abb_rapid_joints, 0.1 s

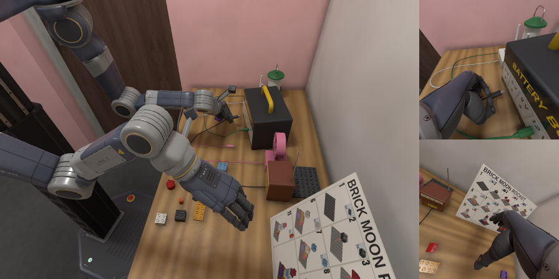R joints -29 45 16 81 -20 -87 8, 600 -56 236, 0 0 -100, 100 0 0, 96, tips 15 -12 123, 21 106 124, 4 106 125, -13 107 122, -28 104 102. L joints 37 15 -29 79 -32 -79 123, 484 433 45, 49 14 -86, 44 -89 10, 0, tips 17 -35 107, 19 -55 108, 6 -45 66, -10 -41 59, -22 -41 53. Torso joints 629. Base. Camera 689 -281 693, -28 64 -72, 94 34 -7
T_ROB_R: MoveAbsJ [-29.5,44.5,16.3,81.2,-19.8,-87.2,8.3], vmax, fine, tool0;
T_ROB_R: g_MoveTo 96.0;
T_ROB_R: Set_thumb [15.0,-12.0,123.1];
T_ROB_R: Set_index [21.1,105.6,124.2];
T_ROB_R: Set_middle [3.9,106.3,125.3];
T_ROB_R: Set_ring [-12.5,106.7,121.6];
T_ROB_R: Set_little [-28.1,104.4,102.2];
T_ROB_L: MoveAbsJ [36.9,15.1,-29.0,79.3,-32.3,-79.3,122.8], vmax, fine, tool0;
T_ROB_L: g_MoveTo 0.0;
T_ROB_L: Set_thumb [17.1,-34.8,106.7];
T_ROB_L: Set_index [19.1,-54.7,108.2];
T_ROB_L: Set_middle [6.4,-44.7,65.6];
T_ROB_L: Set_ring [-9.7,-41.2,58.6];
T_ROB_L: Set_little [-21.7,-41.0,53.1];
Set_torso [629.0];
Set_base [0.0,0.0,0.0];

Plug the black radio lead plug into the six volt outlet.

T_ROB_R: MoveAbsJ [-29.5,44.7,16.3,81.1,-19.8,-87.3,8.3], vmax, fine, tool0;
T_ROB_L: MoveAbsJ [38.1,18.8,-31.1,76.9,-28.4,-81.8,120.2], vmax, fine, tool0;
T_ROB_L: Set_thumb [17.5,-37.7,104.6];
T_ROB_L: Set_index [19.2,-51.6,106.0];
T_ROB_L: Set_middle [6.4,-44.8,65.6];
T_ROB_L: Set_ring [-9.8,-40.7,59.3];
T_ROB_L: Set_little [-21.2,-40.2,53.5];
Set_torso [627.9];
